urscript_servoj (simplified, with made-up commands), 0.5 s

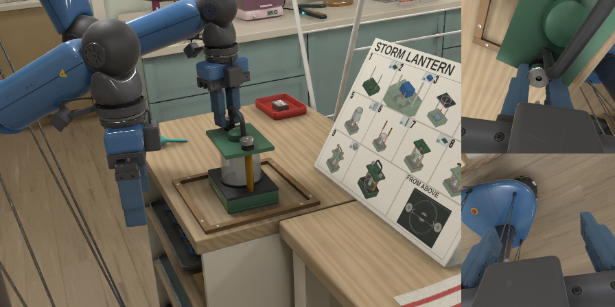R joints 27 -13 128 0 -114 -27, 312 -335 160, 1 0 -100, 0 -100 0, 94. L joints -28 16 92 0 -108 -33, 474 6 145, 0 0 -100, -88 -48 0, 23. Torso joints 841. Base. Camera 404 -1067 539, 6 91 -40, 99 -10 -8
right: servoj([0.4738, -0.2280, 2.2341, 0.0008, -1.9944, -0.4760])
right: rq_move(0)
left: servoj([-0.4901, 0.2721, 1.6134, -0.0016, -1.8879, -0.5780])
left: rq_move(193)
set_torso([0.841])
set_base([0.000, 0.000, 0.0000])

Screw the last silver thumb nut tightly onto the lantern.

right: servoj([0.4715, -0.2260, 2.2317, 0.0002, -1.9948, -0.4739])
left: servoj([-0.4792, 0.2953, 1.5779, -0.0026, -1.8741, -1.7256])
left: rq_move(161)
